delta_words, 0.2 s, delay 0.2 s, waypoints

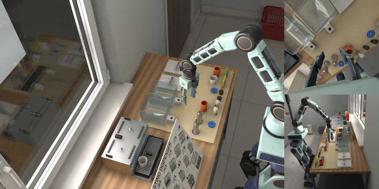R 142 1435 1213, 0 100 0, 74 0 67, 61. Base. Camera 1583, -6 75 66, 100 8 0

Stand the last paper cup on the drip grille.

R right 63 down 6 away 81 cw 3 B500501500
